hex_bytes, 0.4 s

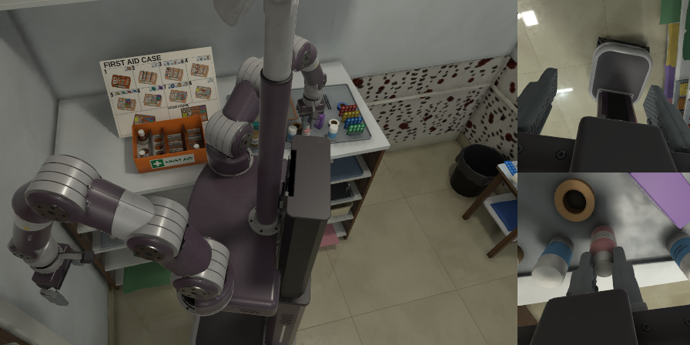R 215 1092 1069, 0 100 -2, 98 1 22, 20. L -458 955 373, 0 100 0, 11 0 99, 94. Base. Camera 1168, 2 80 61, 100 -2 0

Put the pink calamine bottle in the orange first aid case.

7FE7FE4FB800800800E46800800800800800800000800800800
